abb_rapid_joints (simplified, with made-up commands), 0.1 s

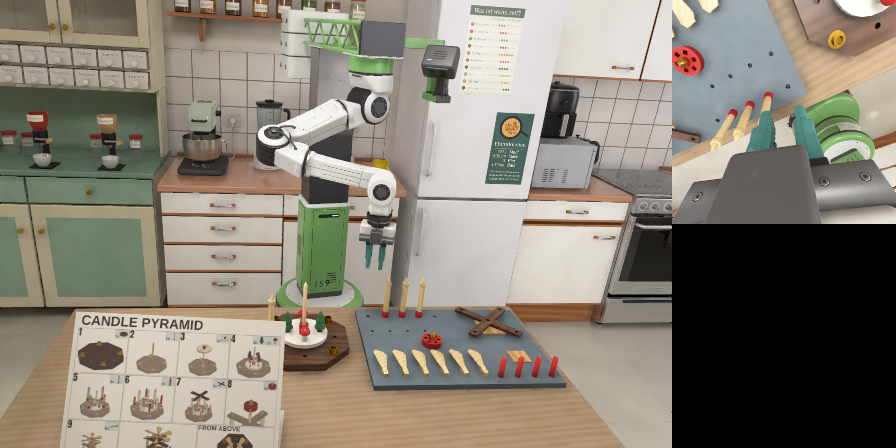R joints 73 77 -116 134 63 -82 93, 687 -82 207, -1 0 -100, -47 -88 0, 25. Torso joints 598. Base. Camera 1909 -623 834, -88 30 -36, 30 95 6
MoveAbsJ [73.5,76.9,-115.8,133.6,62.7,-81.5,93.4], v10, fine, tool0;
g_MoveTo 24.7;
Set_torso [597.6];
Set_base [0.0,0.0,0.0];

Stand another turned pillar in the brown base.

MoveAbsJ [69.4,73.8,-118.3,135.8,58.5,-83.5,99.9], v400, fine, tool0;
Set_torso [598.5];
Set_base [-0.1,0.0,0.0];
